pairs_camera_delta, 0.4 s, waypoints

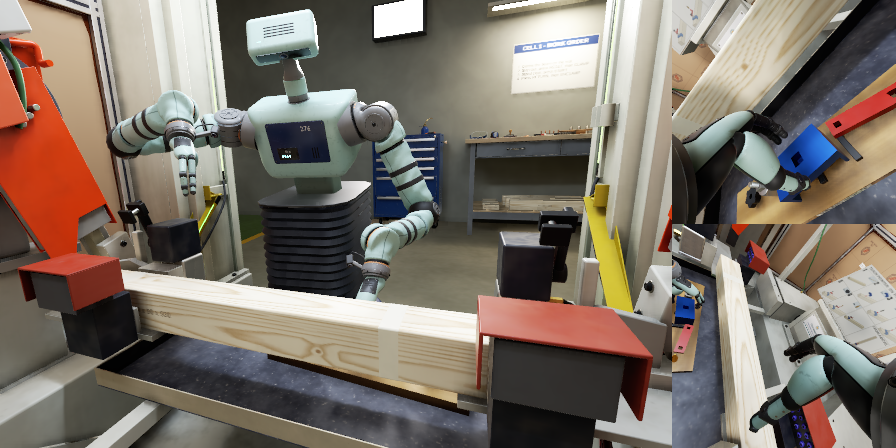R -320 -80 762, 4 97 22, 32 20 -93, 81, tips 13 -10 103, 18 89 104, 3 90 105. L 65 234 764, 4 97 22, 35 -22 91, 58, tips 12 -5 105, 18 -75 105, 4 -75 105. Base. Camera 870, -4 -98 -21

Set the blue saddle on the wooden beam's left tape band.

R: position x=+0 y=+0 z=+0 thumb thumb_x=+0 thumb_y=+0 thumb_z=+0 index index_x=+0 index_y=+0 index_z=+0 | L: position x=+0 y=+2 z=+0 rotation rx=-0.1 ry=+0.0 rz=+0.0 grip=+18 thumb thumb_x=+0 thumb_y=+9 thumb_z=+0 index index_x=+0 index_y=-9 index_z=+0 middle middle_x=+0 middle_y=-9 middle_z=+0 | base forward=+0 left=+0 turn_left=+0.0
